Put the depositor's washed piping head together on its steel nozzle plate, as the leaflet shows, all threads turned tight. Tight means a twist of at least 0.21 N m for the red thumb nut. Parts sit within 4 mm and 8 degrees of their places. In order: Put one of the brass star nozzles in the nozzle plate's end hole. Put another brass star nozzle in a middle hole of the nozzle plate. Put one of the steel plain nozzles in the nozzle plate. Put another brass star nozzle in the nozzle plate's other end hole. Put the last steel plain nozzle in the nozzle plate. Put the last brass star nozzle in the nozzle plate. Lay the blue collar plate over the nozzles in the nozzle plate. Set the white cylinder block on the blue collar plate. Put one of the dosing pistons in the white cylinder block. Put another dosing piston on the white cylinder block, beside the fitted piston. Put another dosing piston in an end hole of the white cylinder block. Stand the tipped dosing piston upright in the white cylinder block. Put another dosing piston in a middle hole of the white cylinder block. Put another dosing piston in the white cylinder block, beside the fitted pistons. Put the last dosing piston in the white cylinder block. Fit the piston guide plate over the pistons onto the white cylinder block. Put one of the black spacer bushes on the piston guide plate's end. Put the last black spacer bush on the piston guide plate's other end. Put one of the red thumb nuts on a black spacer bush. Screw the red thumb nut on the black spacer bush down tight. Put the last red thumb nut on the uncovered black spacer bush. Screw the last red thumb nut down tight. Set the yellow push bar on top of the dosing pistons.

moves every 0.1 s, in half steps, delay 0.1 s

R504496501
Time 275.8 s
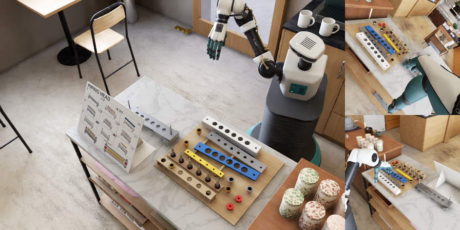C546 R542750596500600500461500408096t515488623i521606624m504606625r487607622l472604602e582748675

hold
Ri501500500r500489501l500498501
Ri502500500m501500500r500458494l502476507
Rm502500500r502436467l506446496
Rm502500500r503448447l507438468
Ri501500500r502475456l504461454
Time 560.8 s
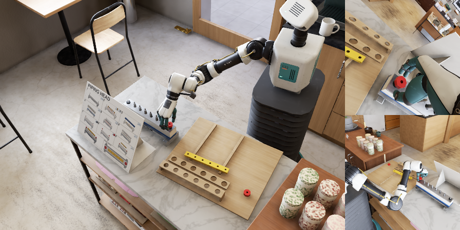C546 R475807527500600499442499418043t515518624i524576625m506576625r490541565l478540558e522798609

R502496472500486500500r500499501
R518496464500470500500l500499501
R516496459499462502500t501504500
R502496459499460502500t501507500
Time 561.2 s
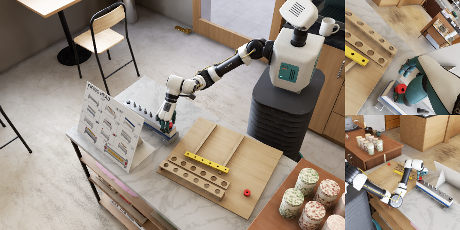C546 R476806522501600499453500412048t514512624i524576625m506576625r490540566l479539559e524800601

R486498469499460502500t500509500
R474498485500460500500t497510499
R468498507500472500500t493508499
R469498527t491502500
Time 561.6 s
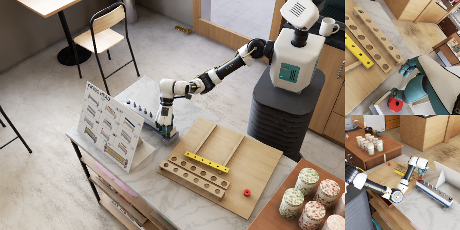C546 R473806515501600499480500402037t521523624i524576625m506576625r490540566l478539560e523798591

R484498541t492497500
R505498545t494493501
R525498535t497489501
R539498521t501488502
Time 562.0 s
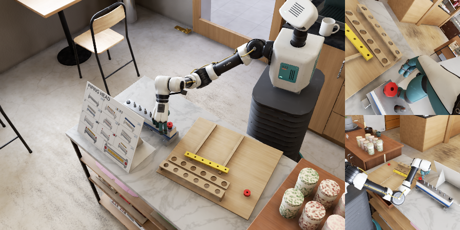C546 R470807523500600499482499402034t510527623i524576625m506576625r490540566l478539560e520795599

R541498502t504490501
R539498483500500500500t508494501
R527498468t509499501
R510498461t508504500
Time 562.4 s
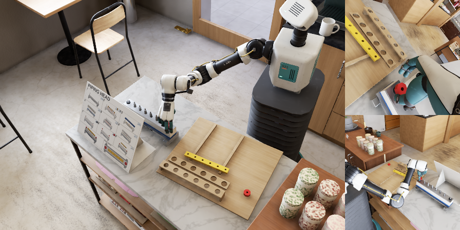C546 R477807522500600499482499402050t511510624i524576625m506576625r490540566l478539560e520795605

R492496463t506508500
R474498472t502511500
R464496491t498511499
R461498512t494509499
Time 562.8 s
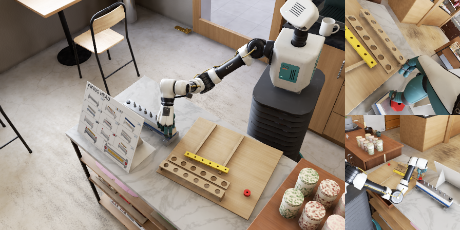C546 R475807515501600499482499402044t524516625i524576625m506576625r490540566l478539560e523798592

R471498532t492503500
R485498544t490497501
R505500545t490491501
R526500537t493485502
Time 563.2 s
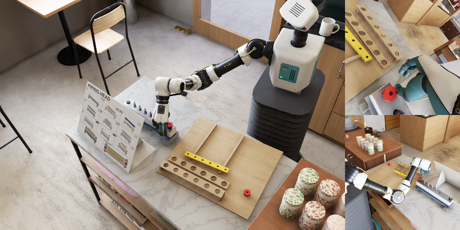C546 R470806520500600499482499402027t515533622i524576625m506576625r490540566l478539560e520795596

R541500520t499482502
R547498500t504484502
R537498478t508490501
R524498465t509497501
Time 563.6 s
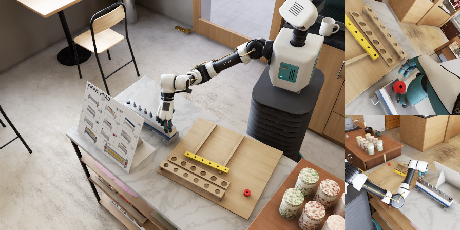C546 R477807524500600500482499402048t509512624i524576625m506576625r490540566l479539560e520794606

R503498462t506501501
R485496466t505507501
R470496479t502511500
R462498495t497513500
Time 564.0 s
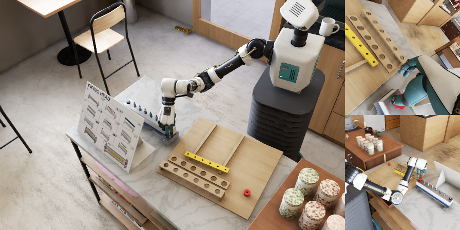C546 R477807516501600499482500402053t522507625i524576625m506576625r490540566l478539560e523799595

R463498517t494512499
R468500533t489508500
R487500545t489499500
R506502547t487491501
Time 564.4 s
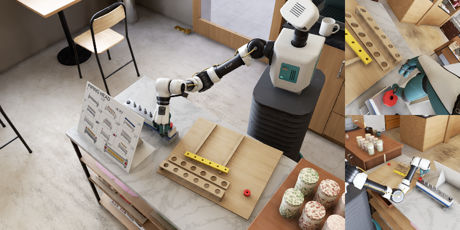C546 R470807518500600499482499402028t523532622i524576625m506576625r490540566l478539560e521796593

R526502537t488484502
R543502521t493477504
R546500498t500478503
R540498477t505485502
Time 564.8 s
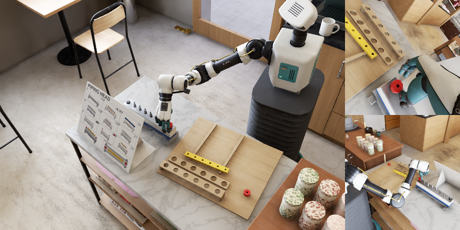C546 R475807524500600500482500402042t503519623i524576625m506576625r490540566l479539560e520794605

R519498465t509494501
R501498461t511501501
R483498467t511508501
R471498477t507516501
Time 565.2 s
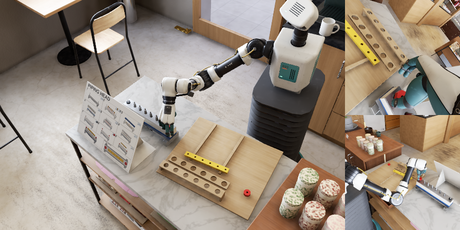C546 R477807518500600500482500402061t515500624i524576625m506576625r490540566l479539560e522798597

R463498498t499520500
R461498516t496521500
R471500532t490517499
R483500543t485510500
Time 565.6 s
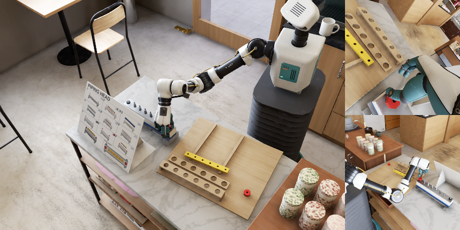C546 R472807517501600499481499402038t533523623i524576625m506576625r490540566l479539560e522797592

R507500546t485497501
R528500538t484487503
R539498521t485478505
R543498503t489468506
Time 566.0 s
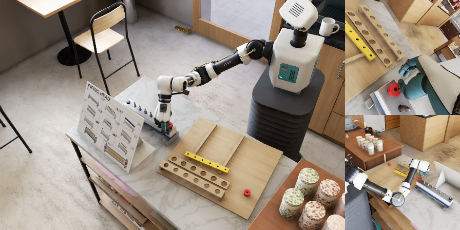C546 R473807522500600499482499402014t514546617i524576625m506576625r490540566l479539560e520794603

R536498486t494462506
R522500473t498460505
R499502470t503465503
R480502472t507472501
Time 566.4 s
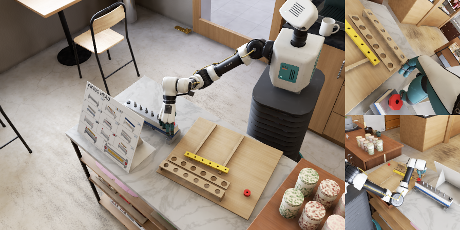C546 R478807518500600499483499402039t500521622i524576625m506576625r490540566l479539560e522798600

R472502489500488500500t511479501
R471500506500472500500t513487500
R478498527500464500500t511494500
R490496539499462502500t508502500
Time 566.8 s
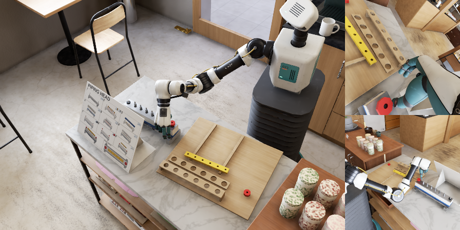C546 R472808516501600499495499400061t514500624i524576625m506576625r490540566l479539560e522796591

R509496545499462502500t500515501
R526496542500462500500t497517500
R526496533500462500500t497514500
R515496525500464500500
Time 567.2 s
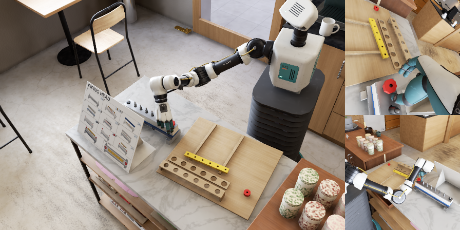C546 R474808525500600499523499403047t516513625i524576625m506576625r490540566l479539560e518792598

R506496514500474500500t499503500
hold
hold
hold
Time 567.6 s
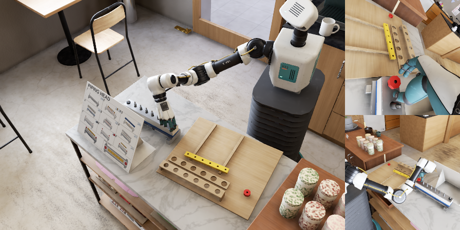C546 R475808527500600499537499407043t515518624i524576625m506576625r490540566l479539560e517790599

hold
hold
hold
R504498502
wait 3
R506496505500492500500
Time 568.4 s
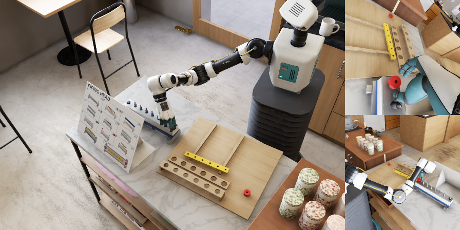C546 R475808527500600499537499407043t515518624i524576625m506576625r490540566l479539560e517790599

R509496509500484500500
R513496511500476500500
R514496511500472500500
R513494511500476500500
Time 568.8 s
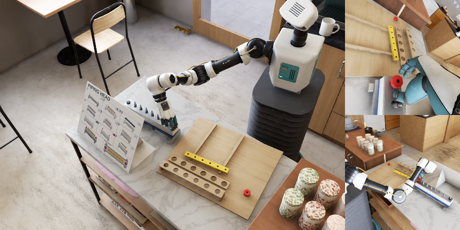C546 R477808529500600499546499411043t515518624i524576625m506576625r490540566l479539560e517789598

R510494507500482500500
R507496504500490500500
hold
hold
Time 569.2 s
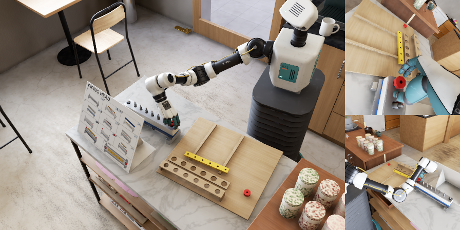C546 R478808530500600499558499419043t515518624i524576625m506576625r490540566l479539560e517789597

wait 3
Rt500504500i500498500m500498500
R504498502t501513498i499493499m500494499r500501498l500501498
Rt500505500i500495500m500495500r500501500l501500500
Rt500503500i500495500m500495500r500500501
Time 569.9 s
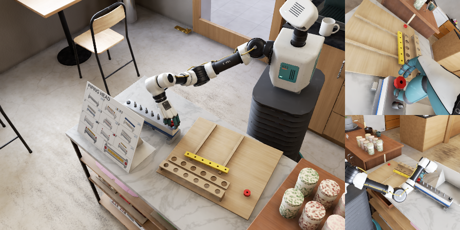C546 R478808530501600499558499419033t515524624i524572625m506572625r490540565l478539559e517789597

Rt500497501i500497501m500496501r500500501l500500501
Ri500495500m500495500
Rt500498500i500495500m500495500
Ri500494500m500495500
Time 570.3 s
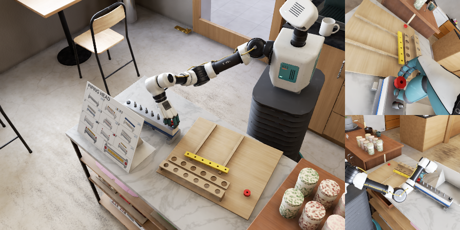C546 R478808530501600499558499419029t515522625i524567626m506567625r490541566l478539560e517789597

Ri500495500m500495500
Rt500502500i500498500m500499500
R502496501t501515497i499493497m500494497r500500498l501500499
Rt503528492i498487495m500488494r500500497l501500497
Rt504536486i497482493m499483492
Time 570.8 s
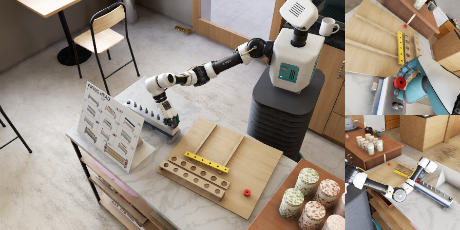C546 R478808530501600499558499419024t515524624i524563625m506563625r490541565l479539559e517789597

R504496502502506501500i497482493r500500497
R504496502502534501500t503528491i497484495m499486494r500500497l501500498
R504496502499568502500t503524492i497485495m500488495l501500498
R504496502499586502500r500500497l500500498
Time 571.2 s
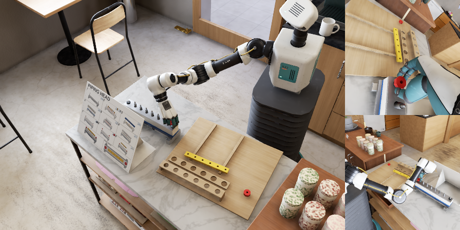C546 R478808530500600500544500410022t514526624i524563625m505562625r490540562l479539556e517789600

R504496502500588500500t504528490i498484494m500487494l500500498
R504496502500588500500t504532488i498482493m500485493r500500497l500500498
R504496500500588500500t505535486i497480492m499483492l500501498
R504496500498590499500i496481493m499483492r500501498l500501498
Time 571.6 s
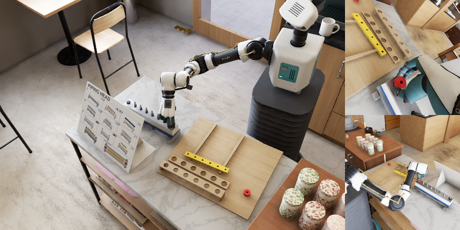C546 R478808530500600500482500402021t514526624i525563625m506563625r491540559l479539553e518787618

R504496500498590499500
R504496500500590500500r499501499l500501499
R504496500502584501500
R505496498502556501500
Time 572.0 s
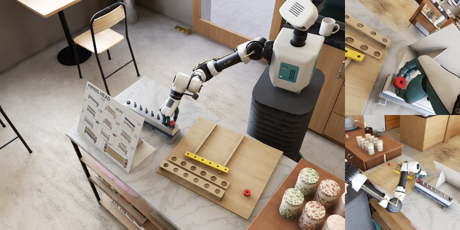C546 R478808530501600499427500432021t513526624i524563625m506562625r490541557l479541552e523798614

Rt506535486r500501499l500501499
hold
hold
Rt504518495i499490497m500491497
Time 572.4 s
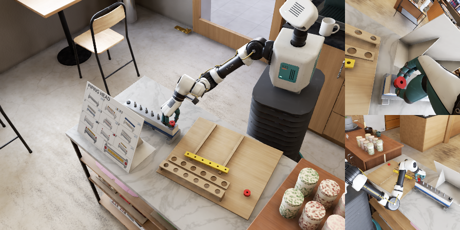C546 R478808530500600499417500444021t513526624i524563625m506562625r490542556l478542551e528806603

Rt499500500i500499500m500499500r500499501l500499501
Rt499498500i500502500m500502500
Rt499496500i499504500m500504500
R504496500t501492499i500511499m500511499r500500502l500500501
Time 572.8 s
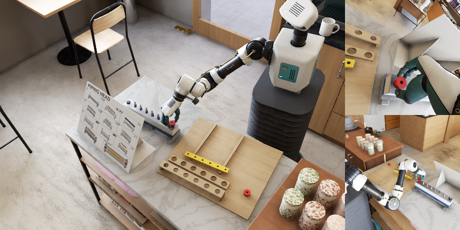C546 R478808530500600499417500444026t512523624i524565626m506564626r490541557l478541551e528806603

Rt502493500m500512500r500498503l501498503
Rt502497500i500507500m500508500r500499505l501498505
Rt501501500i500502500m500502500l500500504
R502496501500480500500t501502500l500500502
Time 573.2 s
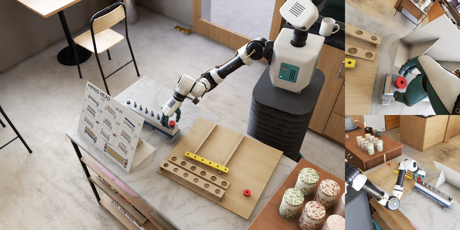C546 R478808530500600500417500444043t514517624i524575625m506576625r490540561l478539555e528806603

R503496499500444500500r500500502l500500502
R504496502500416500500r500500502
R504496502498404499500r500500502
R504496500498404499500m501499500r500500502l501500502
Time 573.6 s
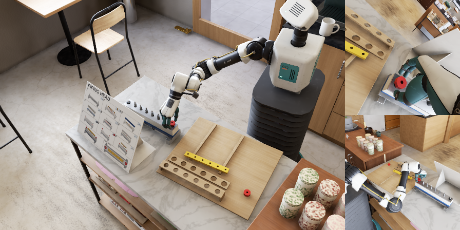C546 R478808530500600501448501415041t515519624i524575625m506575625r490540564l478539558e522796615

R503494499497406501500r500500502
R501494498497406501500
R501496498498404499500
R504496497498402499500t500503500i500497500m500497500
